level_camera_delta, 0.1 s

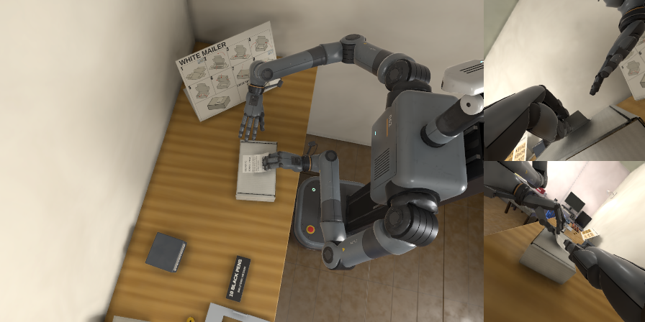R 45 1219 594, -5 97 -22, -23 -22 -95, 28, tips 58 103 74, 33 143 97, 6 153 101, -22 144 97. L 91 1198 415, -81 58 1, 58 81 4, 0, tips 17 -40 123, 24 -52 124, 6 -53 124, -13 -51 120. Base. Camera 1309, -1 94 33, 100 1 0

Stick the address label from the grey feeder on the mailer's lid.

R500503492500500500499t500500500i500500500m500500500r500500500 L500500500500501500500t501493497i499507497m500504498r500500500 B500500500
